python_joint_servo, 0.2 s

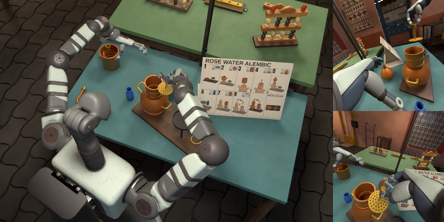R joints 143 26 60 104 33 -11 12, 515 19 324, -5 59 -80, 100 6 -1, 8, tips 13 28 105, 21 49 106, 5 48 105, -9 36 47. L joints 118 42 48 54 24 -76 -69, 573 264 237, -34 -46 -82, -67 73 -14, 81, tips 13 31 89, 18 -110 90, 3 -110 91, -11 -111 88. Torso joints 594. Base. Camera -186 -435 1427, 44 29 -85, 57 -82 1
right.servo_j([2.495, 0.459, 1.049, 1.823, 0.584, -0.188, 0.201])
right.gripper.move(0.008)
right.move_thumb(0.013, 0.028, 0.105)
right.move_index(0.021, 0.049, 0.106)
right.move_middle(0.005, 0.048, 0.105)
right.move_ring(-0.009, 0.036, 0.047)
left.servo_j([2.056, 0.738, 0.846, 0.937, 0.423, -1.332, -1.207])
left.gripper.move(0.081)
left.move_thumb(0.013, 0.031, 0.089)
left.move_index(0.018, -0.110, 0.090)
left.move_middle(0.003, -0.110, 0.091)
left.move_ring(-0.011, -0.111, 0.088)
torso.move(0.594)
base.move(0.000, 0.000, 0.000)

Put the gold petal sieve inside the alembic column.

right.servo_j([2.473, 0.330, 1.082, 1.742, 0.585, -0.176, 0.267])
right.gripper.move(0.000)
right.move_thumb(0.016, 0.040, 0.101)
right.move_index(0.018, 0.039, 0.102)
right.move_middle(0.005, 0.044, 0.103)
left.gripper.move(0.080)
left.move_thumb(0.012, 0.031, 0.089)
left.move_index(0.018, -0.111, 0.090)
left.move_middle(0.003, -0.111, 0.091)
left.move_ring(-0.010, -0.110, 0.088)
